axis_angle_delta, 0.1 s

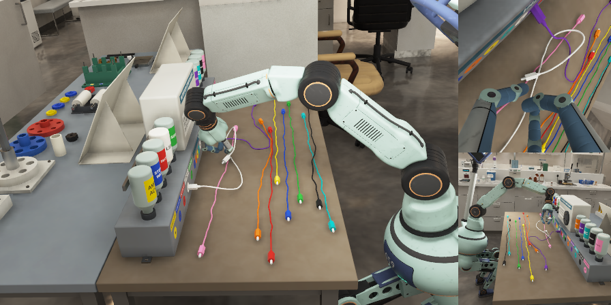R 448 -409 76, -32 -45 -84, -95 13 30, 17, tips 0 -19 147, -10 -6 126, -17 9 146. Base. Camera 725 904 767, -20 -86 -47, -96 27 -9

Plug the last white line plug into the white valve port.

position: -0.2 -1.8 -1.2; rotation: -0.56 -0.08 -0.82 3.6; gripper: 1.7; thumb: 0.0 0.0 0.0; index: 0.1 0.1 0.1; middle: 0.0 0.0 0.0
base: 0.0 0.0 0.0
